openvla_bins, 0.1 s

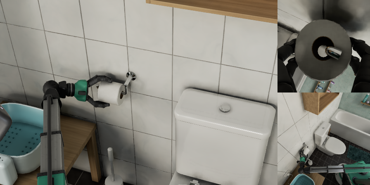R -141 -4 2062, 96 5 28, 12 -96 -25, 93, tips 18 -56 147, 18 53 147, -18 53 147, -18 -55 147. Camera 2053, -4 -76 -65

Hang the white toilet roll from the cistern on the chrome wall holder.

128 128 128 128 128 128 221 128 120 128 128 137 128 128 136 128 128 119 128
